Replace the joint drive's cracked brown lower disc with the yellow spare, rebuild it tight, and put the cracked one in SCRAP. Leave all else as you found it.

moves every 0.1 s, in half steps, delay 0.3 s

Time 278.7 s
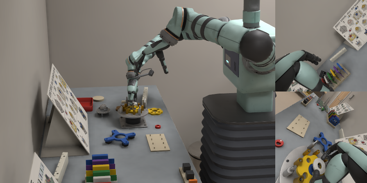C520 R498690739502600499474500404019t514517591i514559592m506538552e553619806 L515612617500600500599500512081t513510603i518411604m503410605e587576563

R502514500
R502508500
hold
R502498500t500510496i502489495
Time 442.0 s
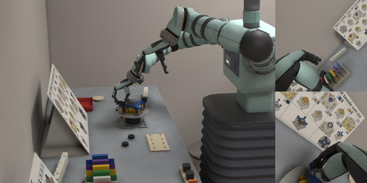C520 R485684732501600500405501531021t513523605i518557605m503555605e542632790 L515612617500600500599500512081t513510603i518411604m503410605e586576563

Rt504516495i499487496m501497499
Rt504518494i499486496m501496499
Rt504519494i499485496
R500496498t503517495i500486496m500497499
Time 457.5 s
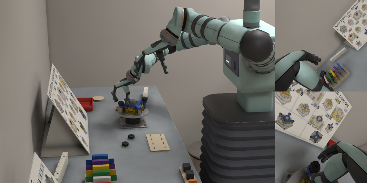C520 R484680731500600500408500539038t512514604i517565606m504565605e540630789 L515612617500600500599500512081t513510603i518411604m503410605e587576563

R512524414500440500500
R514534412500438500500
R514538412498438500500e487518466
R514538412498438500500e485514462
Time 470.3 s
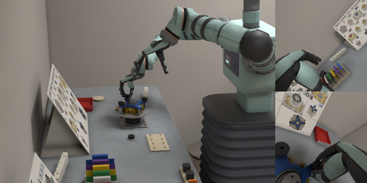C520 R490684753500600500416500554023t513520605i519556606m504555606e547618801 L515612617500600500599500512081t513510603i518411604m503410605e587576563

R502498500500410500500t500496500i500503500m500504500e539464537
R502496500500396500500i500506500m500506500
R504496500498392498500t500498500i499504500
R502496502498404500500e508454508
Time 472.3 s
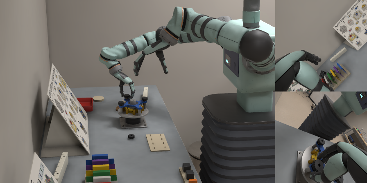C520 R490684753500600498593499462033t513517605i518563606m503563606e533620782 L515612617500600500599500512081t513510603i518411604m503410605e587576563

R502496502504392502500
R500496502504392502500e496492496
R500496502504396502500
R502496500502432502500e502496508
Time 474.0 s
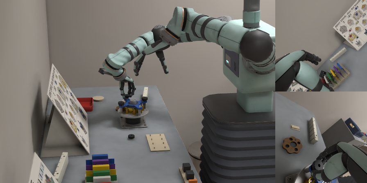C520 R490684753500600500577500564021t512522604i518556605m503555605e528616775 L515612617500600500599500512081t513510603i518411604m503410605e587576563

R504496502500606502500t503523491i499481493m501493497
R502496500500606502500t503520493i499484495m501494498e527514549
R502496500498606500500t502517495i499486496m500495499e540524563
R502496502498606500500t501515496i499487497m500496499
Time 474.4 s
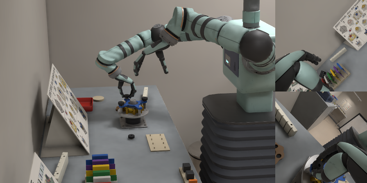C520 R490684753500600501599500489020t513523604i518556605m503555605e530615779 L515612617500600500599500512081t513510603i518411604m503410605e587576563

R502496502500606502500t501513497i500489497m500497499
R502496502500606502500t501509498i500490497m500498499
R502498502498606502500t501507498i500492498m500499499
R502498502498606502500t501505499i499494499e559468561
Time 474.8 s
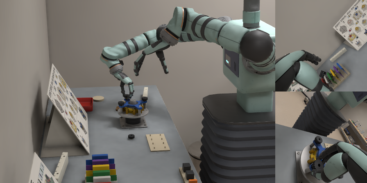C520 R490684753500600501551501414021t513523604i518557606m503556605e540618794 L515612617500600500599500512081t513510603i518411604m503410605e587576563

R502498504500606502500m500499500
R502498504500602502500t502509498i499490498m500497500
R502498502500586504500t502513497i499487496m500496499
R504498502500570502500t501511497i499488496
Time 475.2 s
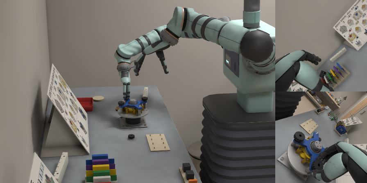C520 R490684753501600501482501402022t513522604i518557606m503556605e552611807 L515612617500600500599500512081t513510603i518411604m503410605e587576563

R506498500500562502500t500509498i499490497m500498499
R506498500500564500500t500507499i499492498m500499500e514512510
R506498500500574500500t501508498i499491497
R504498502500582502500t502509497i499490497m501498499
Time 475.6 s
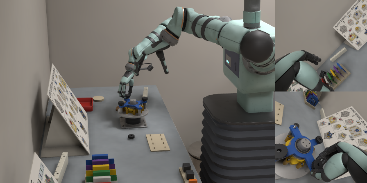C520 R490684753501600501427501431021t513523604i518557606m503555605e555603809 L515612617500600500599500512081t513510603i518411604m503410605e586576563

R502498500502594504500t502508498i499491498
R502498500502602502500t502509498i499489497m500497499
R502496500502606502500t502515496i499485496m500495499
R502496500504600502500t503521493i499482494m500494498
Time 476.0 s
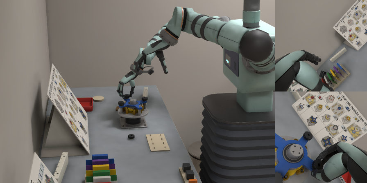C520 R490684753501600499401501483021t513523604i518557606m504556605e556611809 L515612617500600500599500512081t513510603i518411604m503410605e587576563

R502496500504562502500i499484494
Rt502518495i499486496m500497499
Rt503516495i499488496
Rt502509498i499492498m500499500
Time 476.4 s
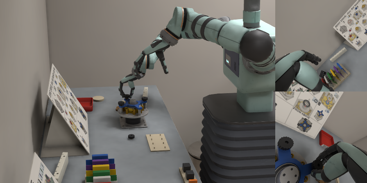C520 R490684753500600499416500554020t512522604i518556606m504555605e548618802 L515612617500600500599500512081t513510603i518411604m503410605e586576563

R502496500t502506499i499494499m501500500
R502496500500496500500t500502500i500498500m500500499
R502496500500490500500t499500500i501500500m500500499
R502498500500476500500t500499500i500501500m500501500
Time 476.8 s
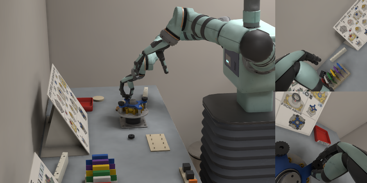C520 R490684753499600500418500557021t513522604i518556606m503555605e547619801 L515612617499600500599500512081t513510603i518411604m503410605e587576563

R504498500500458500500t500499499i500502499m500502500
R504498502500430500500t500498499i500502499m500503500
R502496502500406500500t500495500i500505499m500505500
R502496502500394500500t500497500
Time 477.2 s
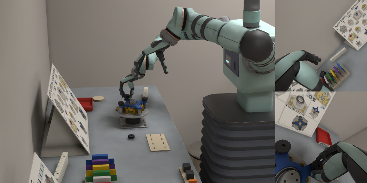C520 R490684753500600500411500545025t512520605i519558606m504556605e550617804 L515612617500600500599500512081t513510603i518411604m503410605e587576563

R504498500498394498500i499503500
R502496500498408500500i499500500e504452506
R500494502498424502500m500501500
R498494504498432500500
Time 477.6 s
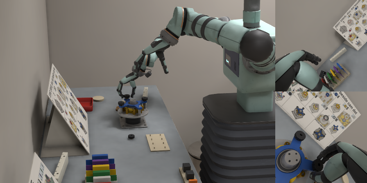C520 R491684753501600501406502467033t512516604i518563605m504561605e557610810 L515612617499600500599501512081t513510603i518411604m503410605e587576563

R498496502500430500500e494516496
R500496500500424500500
R502496500498416498500
R502496498498404498500
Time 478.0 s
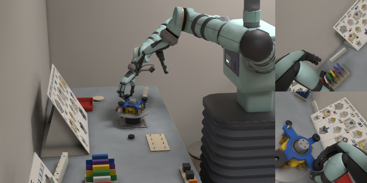C520 R490684754500600502432501426033t512517604i518562605m504562605e556606810 L515612617500600500599500512081t513510603i518411604m503410605e587576563

R502496498498396500500
R500498498500392500500
R500498498502392500500
R502496498502392500500
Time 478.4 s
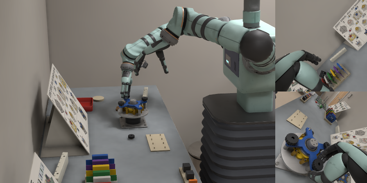C520 R490684753500600501493501400033t512517604i518562605m504562605e549616804 L515612617499600500599501512081t513510603i518411604m503410605e587576563

R504496498504392500500
R502498498504392500500e446500417
R502498500504392500500
R502496500504392500500
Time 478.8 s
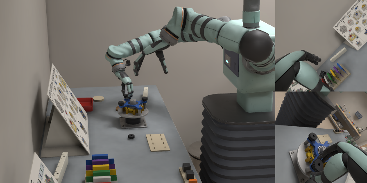C520 R490684753499600498568499427033t512517604i518562605m504562605e537621789 L515612617500600500599500512081t513510603i518411604m503410605e587576563

R502496500504392502500e477492455
R502496502504392502500
R502496502504392502500e492492486
R500496502504392502500e498492500
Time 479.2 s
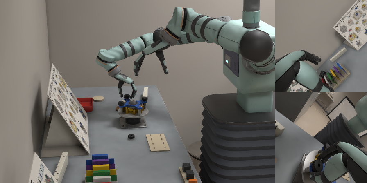C520 R490684753500600498600500510033t512517604i518562605m504562605e530620777 L515612617500600500599500512081t513510603i518411604m503410605e587576563

R502496502504406502500e500490508
R502496500502448500500
R502496500502484500500
hold
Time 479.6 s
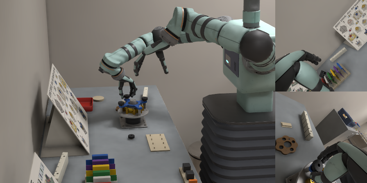C520 R490684753500600500564500577033t512517604i518562605m504562605e530618777 L515612617500600500599500512081t513510603i518411604m503410605e587576563

R500498502
Rt500503500i500497500m500497500
Rt500504500i500496500m500496500
R502496500500502500500i500496500m500496500
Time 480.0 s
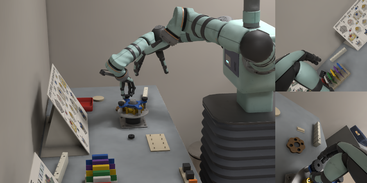C520 R490684753500600501558499582033t512517604i518562605m504562605e529617777 L515612617500600500599500512081t513510603i518411604m503410605e587576563

R502496500500506500500t500503500i500496500m500496500
R502498502500514500500t500503500m500497500
R502498502498528500500t500501500i500499500m499500500
R502498500498548502500t503523492i500485495m500493497
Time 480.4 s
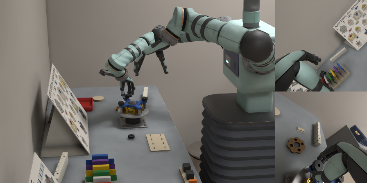C520 R490684753500600501559499581026t513520604i518558605m504558605e529617777 L515612617500600500599500512081t513510603i518411604m503410605e587576563

R502498500500576502500t506541479i499473488m501486494
R502496502500596500500t508546470i499468483m501483492
R504496500500604500500t507541476i498472486m501486494
R504496500500606500500t507541476i498471486m500484494
